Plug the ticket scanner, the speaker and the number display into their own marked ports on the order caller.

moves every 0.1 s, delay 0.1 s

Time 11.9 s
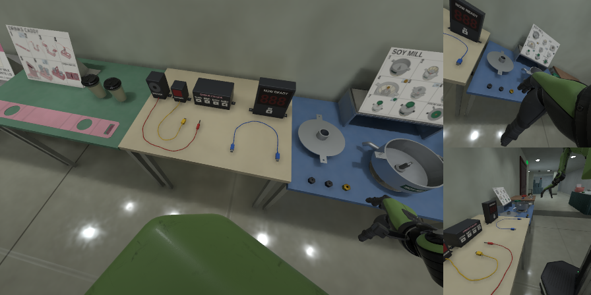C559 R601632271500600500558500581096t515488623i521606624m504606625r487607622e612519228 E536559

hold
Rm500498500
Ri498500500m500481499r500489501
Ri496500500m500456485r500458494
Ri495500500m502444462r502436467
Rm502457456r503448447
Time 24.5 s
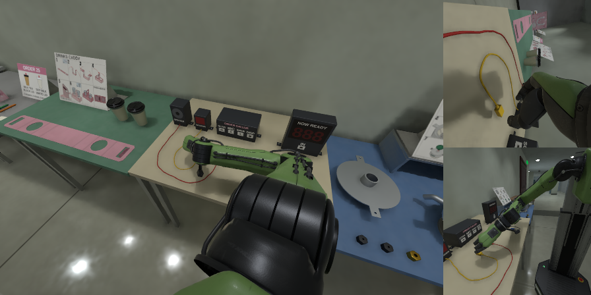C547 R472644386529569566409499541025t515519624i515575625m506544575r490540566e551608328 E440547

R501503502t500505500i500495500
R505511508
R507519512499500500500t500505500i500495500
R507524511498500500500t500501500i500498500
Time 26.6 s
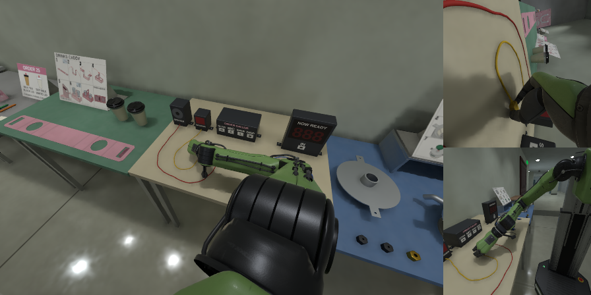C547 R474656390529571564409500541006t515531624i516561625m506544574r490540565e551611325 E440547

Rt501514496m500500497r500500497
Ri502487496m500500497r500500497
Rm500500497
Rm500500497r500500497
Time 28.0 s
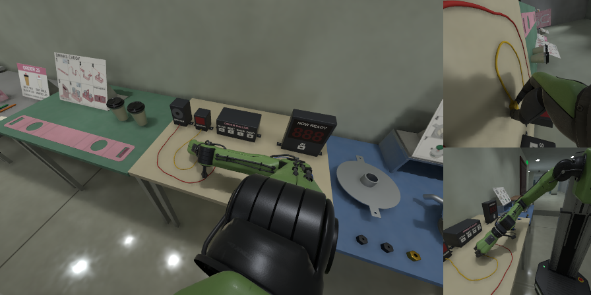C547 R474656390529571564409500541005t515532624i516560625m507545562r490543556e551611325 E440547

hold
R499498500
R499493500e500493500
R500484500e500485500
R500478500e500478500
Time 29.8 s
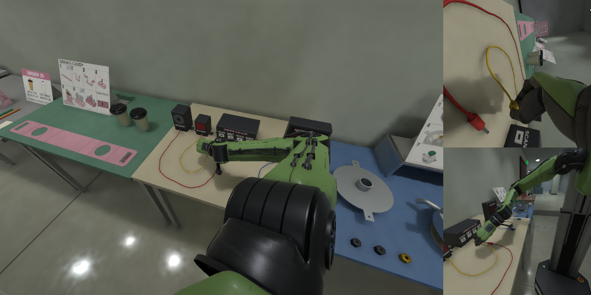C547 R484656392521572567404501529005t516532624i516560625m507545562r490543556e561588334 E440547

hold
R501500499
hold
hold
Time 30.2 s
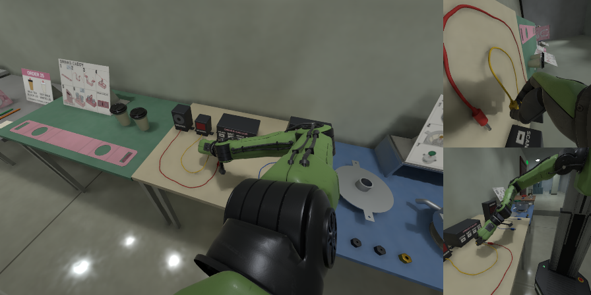C547 R485656392520572566404501527005t516532624i516560625m507545562r490543556e562587335 E440547

hold
hold
B507500495
B519500486
B528499479
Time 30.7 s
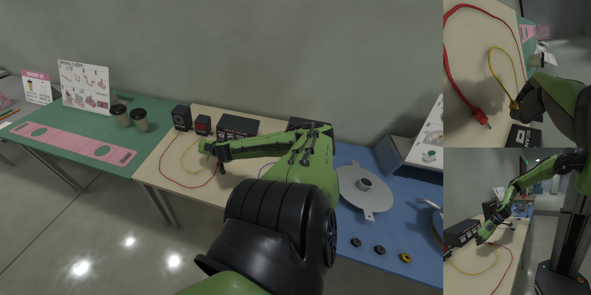C547 R484655392520572566404501527005t516532624i516560625m507545562r490543556e560587336 E440547

B525500480
B513500490
hold
R504497497
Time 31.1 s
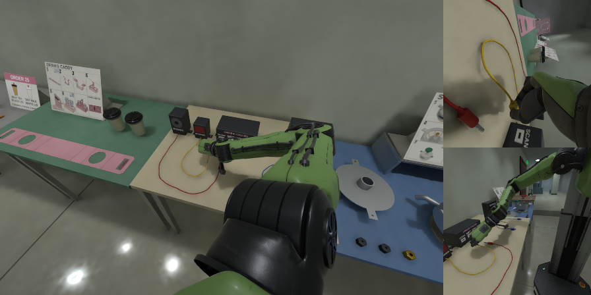C547 R485656392520572566404502527005t516532624i516560625m507545562r490543556e562586335 E440547

hold
hold
hold
hold
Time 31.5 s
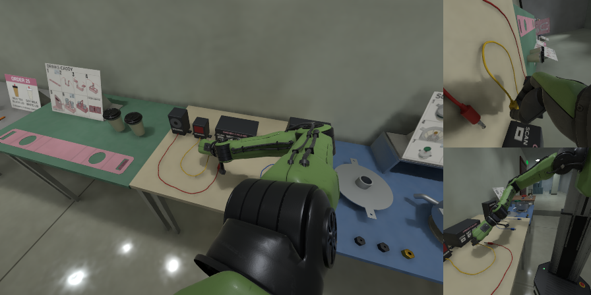C547 R485656391520572566404502527005t516532624i516560625m507545562r490543556e562586335 E440547

hold
hold
hold
R501501503
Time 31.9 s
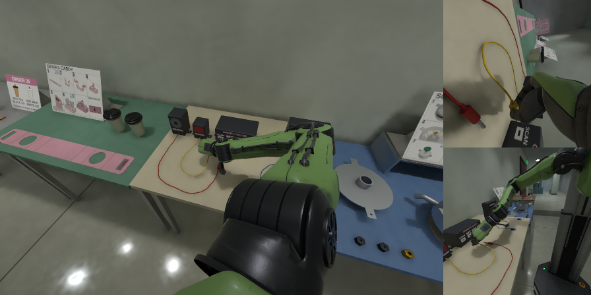C547 R485656392520572566404502527005t516532624i516560625m507545562r490543556e562586335 E440547

R502502505
R502502505
R502502505
hold
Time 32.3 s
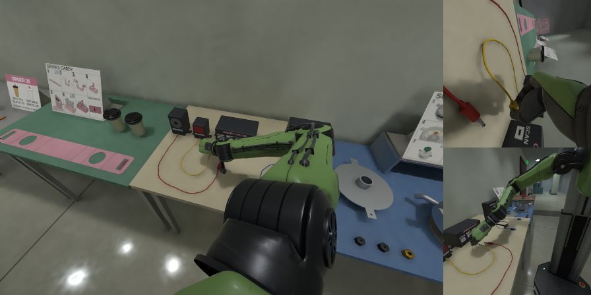C547 R486657394520572566404501527005t516532624i516560625m507545562r490543556e562587335 E440547

R500501502
hold
R500500500
hold
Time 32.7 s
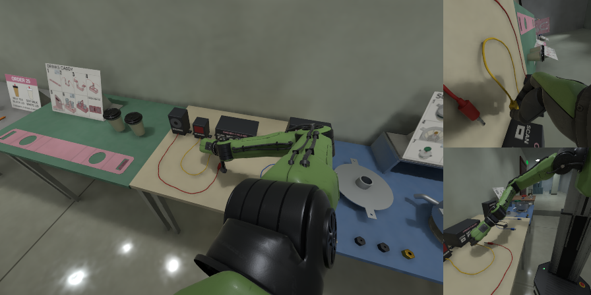C547 R486657394520572566404501527005t516532624i516560625m507545562r490543556e562587335 E440547

hold
R506500509
R513501519499500500500
R517501527
R517500528499499501500
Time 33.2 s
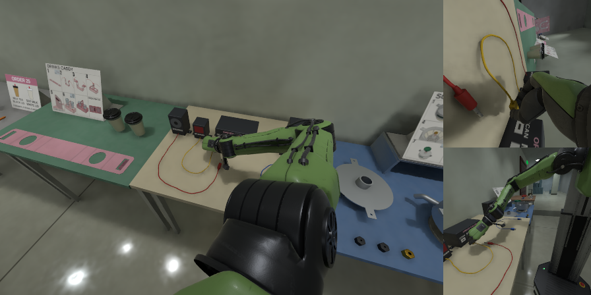C547 R491657402519573566404501527005t516532624i516560625m507545562r490543556e561582337 E440547

R512499522500499501500
R506499514
R502500506
hold
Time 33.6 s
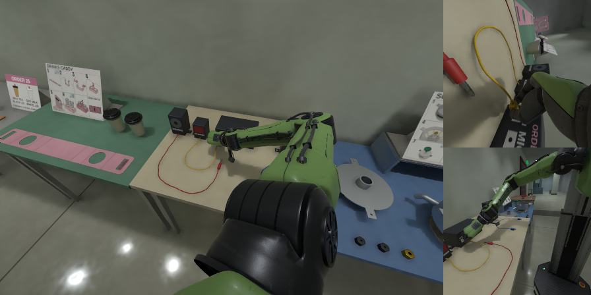C547 R494657408518573566403500526005t516532624i516560625m507545562r490543556e561580338 E440547

R500500500500500500500
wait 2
R500500501
R500500503
R500500503500499501500e500502500
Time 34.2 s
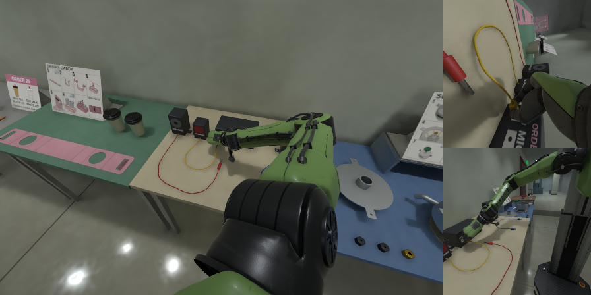C547 R494656408518573566403500526005t516532624i516560625m507545562r490543556e560579339 E440547

R500500503
R501499503
R502500503501500500500
R502500504
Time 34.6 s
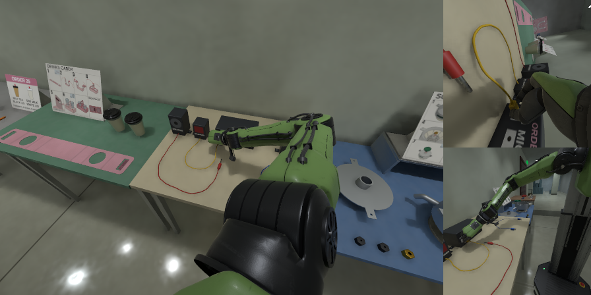C547 R494657410516573567403499525005t516532624i516560625m507545562r490543556e560581338 E440547

R502500504t500513496i502486495
R502500504
hold
hold
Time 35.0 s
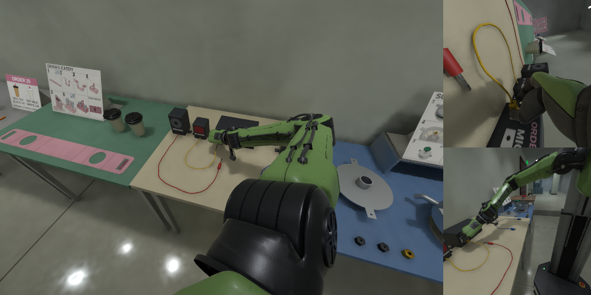C547 R494657410516573567403499525005t517532624i516560625m507545562r490543556e560581338 E440547

R503501505499499500500t500517494i503483493m500500501
R505501506499497500500t501528489i505473487r500500501
R506501508499497500500t502535484i507467482
R506501509500498500500i507467482
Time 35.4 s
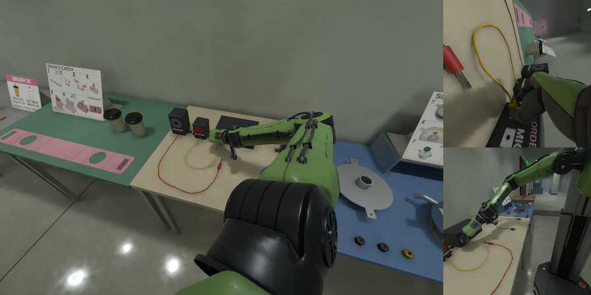C547 R495657411513574566402498521004t517533624i516559625m507545563r490543557e560579339 E440547

R507501510500498500500t501535483i506466481r500500499
R508501511
R509502512500498499500t502535483i507467482
R509503511500498499500
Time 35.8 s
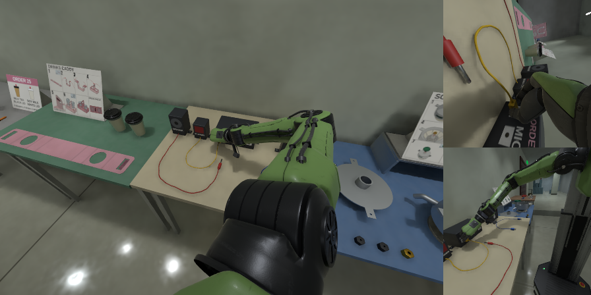C547 R495657413510574566401498517003t519534624i516560625m507545563r490543556e560579340 E440547

R508502510
R507502510502501499500
hold
R506502509501502500500
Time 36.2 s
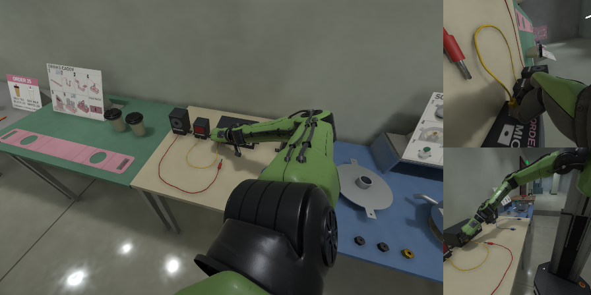C547 R496657413510574567401498516003t520535623i516560625m507545563r490543556e560579340 E440547

hold
hold
R503502505501504499500
R500501500501506499500
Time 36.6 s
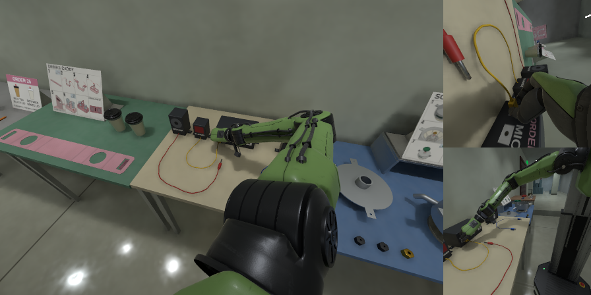C547 R496657413511574567402498518003t520535623i516560625m507545563r490543556e560579340 E440547

R498501499501506499500
R498500498501505499500
R499500497
R499500498
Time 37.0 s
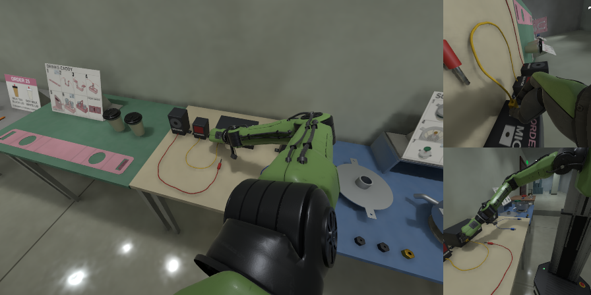C547 R495657411516573567403499525003t517534623i516560625m507545563r490543556e560580338 E440547

hold
hold
R499500500500500500500t502518493i504481493
R500500501t500499500i500499500
R500500501500500500500t500499500i500502500
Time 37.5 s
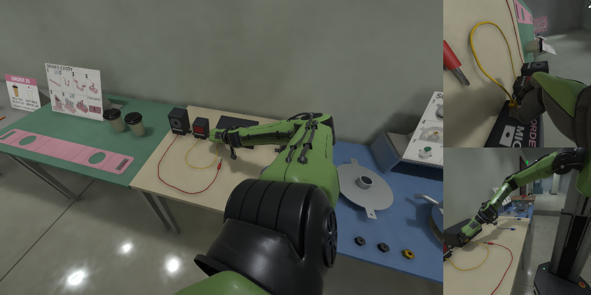C547 R495657411516572567403499525004t518534624i517561625m507545563r490543556e560581338 E440547

R499500499t499498500i498503500
R496494493501502497500t499497500i499503500
R492489484501503495500t499492500i499508500m500500502r500499502
R487492469501502494500t499485500i500511500m500501504r500498506
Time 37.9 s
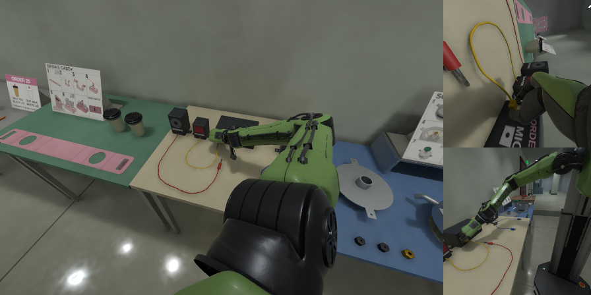C547 R494656410519571567404501526010t517530624i515564626m507545563r490543556e560578339 E440547

R483499457501500495500t498488500m500500505r500498507
R479505452500497497500t499494500m499500506r500498506
R475508453499495500500m499499505r500499505
R471508456499494501500m500499505
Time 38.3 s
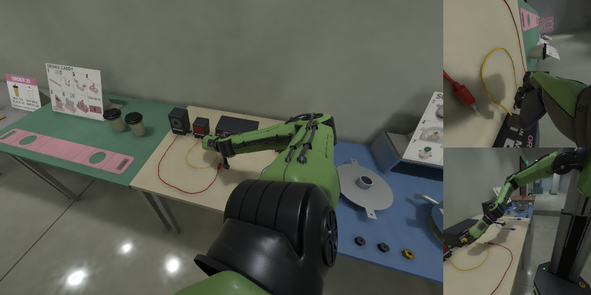C547 R487655393522570568403506525027t516518624i515574626m506545570r490540563e562587334 E440547

R467505457500493502500m500499504
R464499459500492503500m500500502
R465495462500492504500m500500501
R472494470500493503500
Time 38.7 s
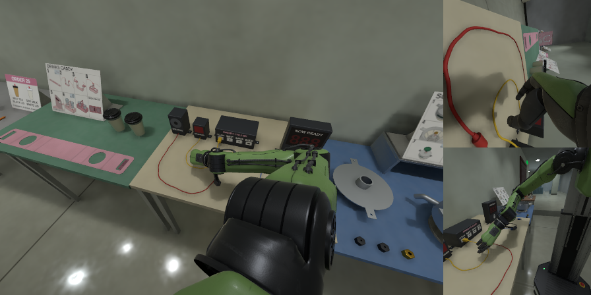C547 R473656375512570570401503515026t516518624i515575626m506544574r490540566e560606323 E440547

R480495479501495502500
R489497490
R496499497500499501500
hold
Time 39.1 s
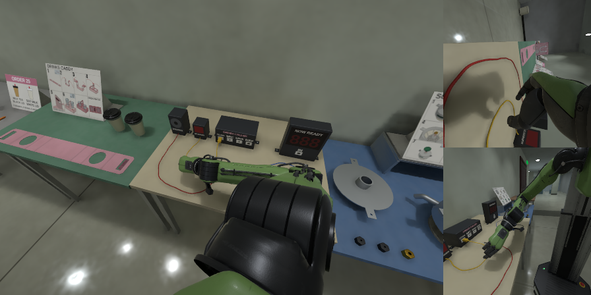C547 R465655368506570571400500509026t516518624i515575626m506544574r490540566e557613318 E440547

hold
hold
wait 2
R501501500
hold
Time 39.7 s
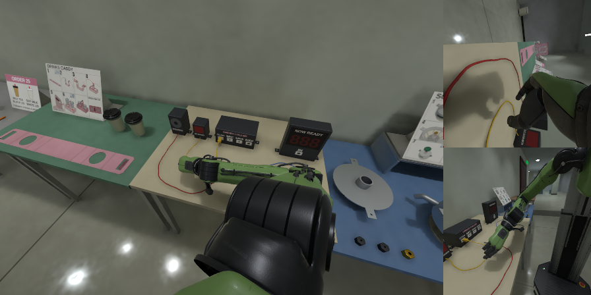C547 R465655368506570571400500509026t516518624i515575626m506544574r490540566e558612319 E440547

hold
hold
B499500495
B496500481
B492500463
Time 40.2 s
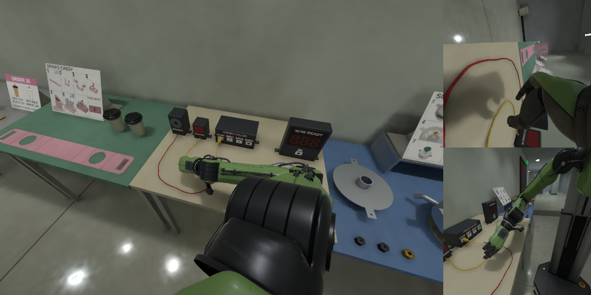C547 R466655368506570571400500509026t516518624i515575626m506544574r490540566e560612318 E440547

R502499499 B489500451
R503499499 B488500451
R501499500 B491500461
B496500481
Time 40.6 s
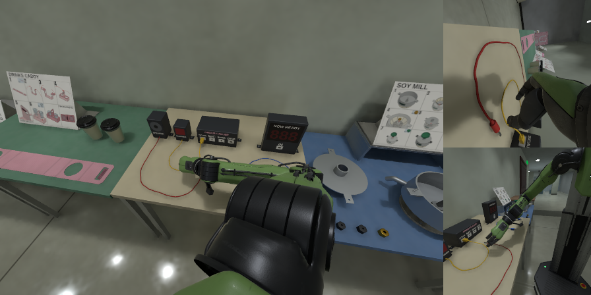C547 R465655368506570571400500509026t516518624i515575626m506544574r490540566e559611318 E440547

hold
R497501500
hold
hold
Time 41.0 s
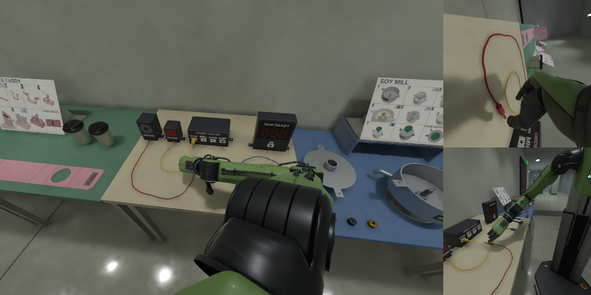C547 R466655368506570571400500509026t516518624i515575626m506544574r490540566e558612318 E440547

hold
hold
hold
R501508506t500504501i500495500
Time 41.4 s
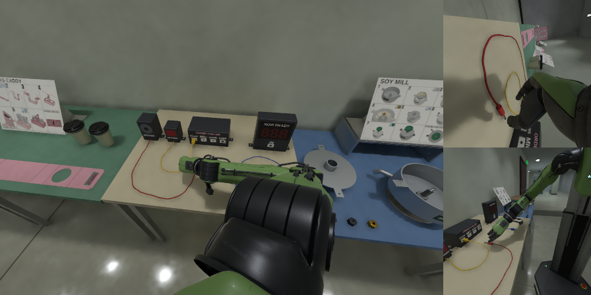C547 R465655368506570571400500509026t516518624i515575626m506544574r490540566e558612319 E440547

R503516512500501500500
R503522512t500504500i500495500
R501522507499500500500
R500517503499500500500t500506499i500494499m500500499r500500499
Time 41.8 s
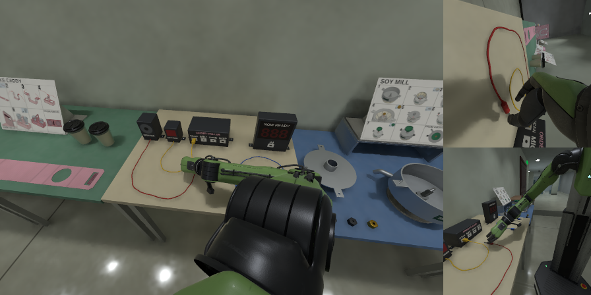C547 R466662372507571570400500510020t516522625i515570626m506544574r490540566e556615316 E440547

R500509501t499503500i499499500m500500501r500500501
R500504500t500503499i500496499m500499500r501500500
Rt499500500i500501500m500500501r500500501
Ri500501500
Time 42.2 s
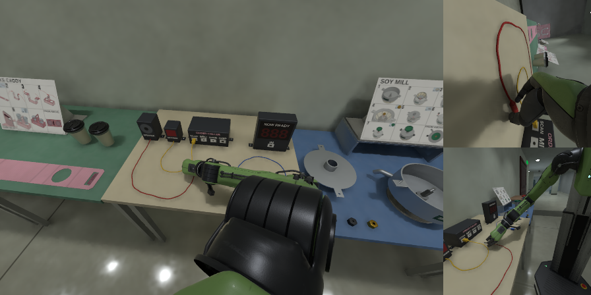C547 R466666372507571570400500510014t515526624i515567625m506543574r490540566e555617314 E440547

hold
Rt500503500i500497500
R501499499t500504500i500496500
Rt500504500i500496500
Rt500503500i500496500
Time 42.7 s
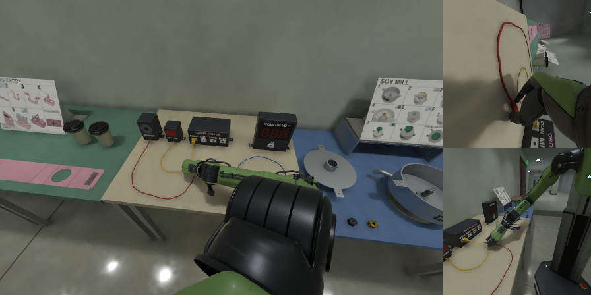C547 R467665372507571570400500510010t515529624i515565625m506544574r490540566e556617315 E440547

Rt500503500i500496500
Rt500503500i500496500
Rt500503500i500495500
Rt500503500i500495500
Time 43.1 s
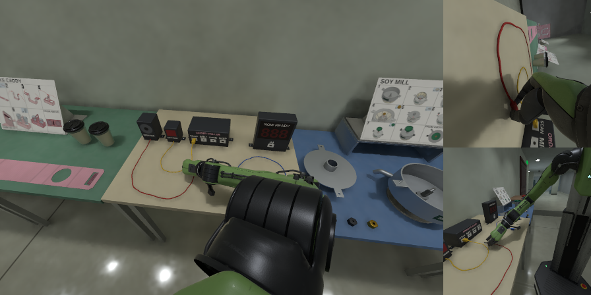C547 R467665372507571570400500510005t515532624i515560626m506544574r490540566e556617315 E440547

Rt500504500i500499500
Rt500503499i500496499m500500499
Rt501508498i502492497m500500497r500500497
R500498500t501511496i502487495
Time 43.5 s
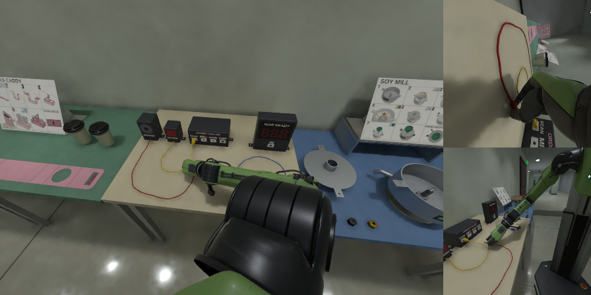C547 R467665372507571570400500510004t515533624i516560626m506544574r490540566e556617315 E440547

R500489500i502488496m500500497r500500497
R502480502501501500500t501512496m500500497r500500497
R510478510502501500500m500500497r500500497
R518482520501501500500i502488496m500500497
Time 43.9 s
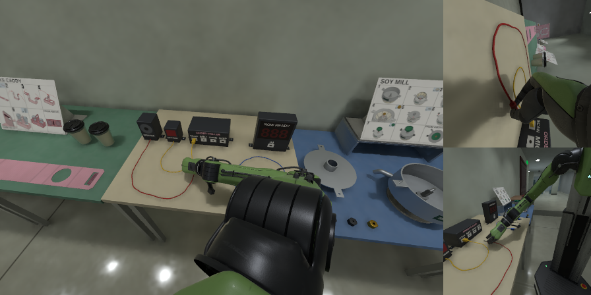C547 R468659374508570571401500511000t516540622i517551623m506544570r490540561e558610320 E440547

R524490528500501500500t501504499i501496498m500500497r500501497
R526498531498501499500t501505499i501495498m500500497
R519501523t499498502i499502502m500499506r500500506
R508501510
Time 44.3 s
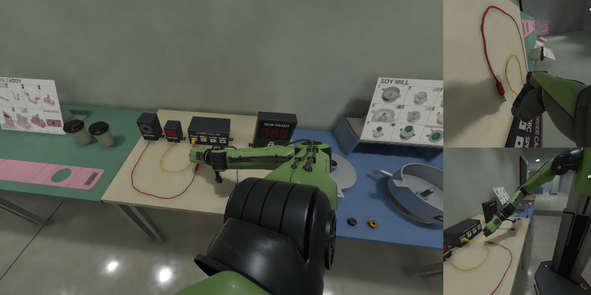C547 R477657384509571570401501512000t516540622i517551623m507544567r490541559e562592332 E440547

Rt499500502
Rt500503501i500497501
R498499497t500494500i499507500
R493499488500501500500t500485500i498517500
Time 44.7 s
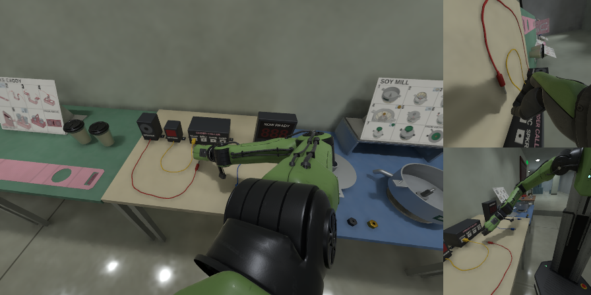C547 R478657385509571569401501512000t515539625i516553625m507543574r490540566e562591332 E440547

R486498477501502500500t500480500i498522500
R479496466500503500500
R477495463500503500500i500508500
R480496469499502500500
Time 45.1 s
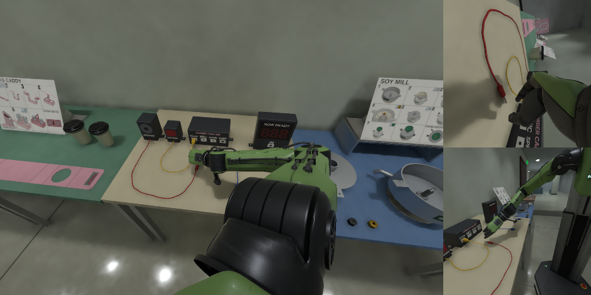C547 R470656373511571569401501515024t515520625i515575625m507543574r490540566e560606323 E440547

R487497480499502500500
R494499490499501500500
hold
hold
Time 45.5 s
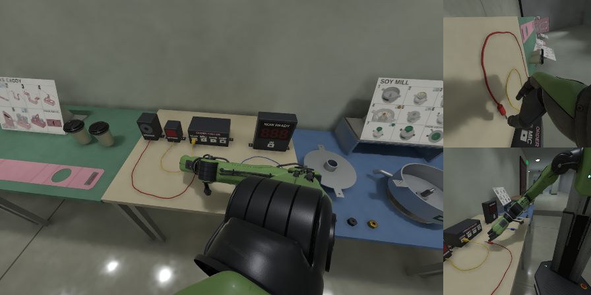C547 R467655368513572568401501517025t515519625i515575625m507543574r490540566e557613318 E440547

R501507507t500504500i500498500
R502515514500501501500t500507500i500495500
R502522515499501501500i500495500
R501523510498501501500t500502500i500499500
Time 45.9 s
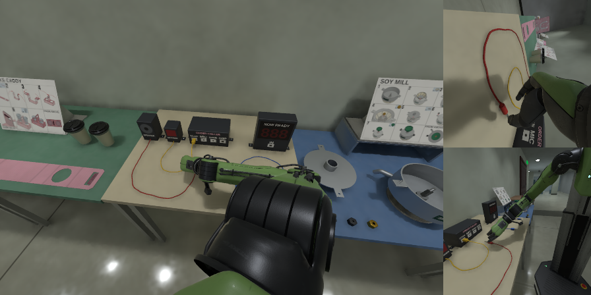C547 R468659371512573568402501517019t515523625i515572625m507543574r490540566e556615317 E440547

R501517504t501506499i501495499m500500499r500500499
R500509501499500501500t500500499i500498500m500501500r500499500
R500504500t500504499i500495499r500500499
Rt500498500i499500500r500500501
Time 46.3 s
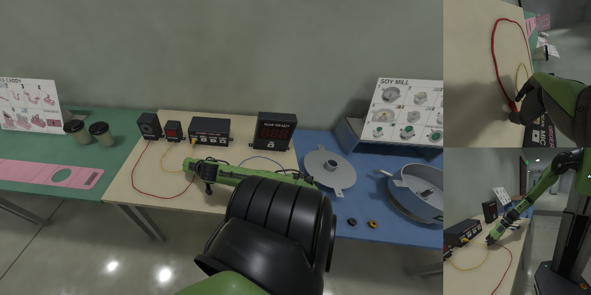C547 R468665373512574566402500518014t515527624i515568625m507544574r490540566e555617315 E440547

hold
hold
Rt500504500i500497500
R500499500t500504500
Ri500496500
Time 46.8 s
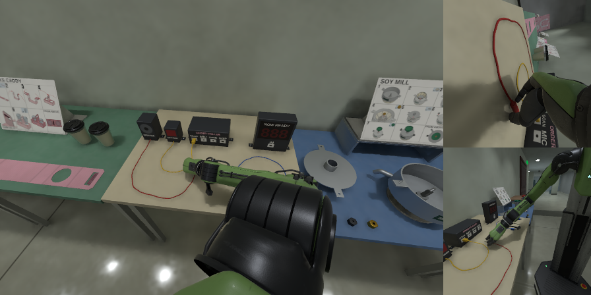C547 R468665373512574566402500518011t515529624i515566625m507544574r490540566e555617315 E440547

Rt500503500i500496500
Rt500503500
Ri501496500
Rt500503500i501496500
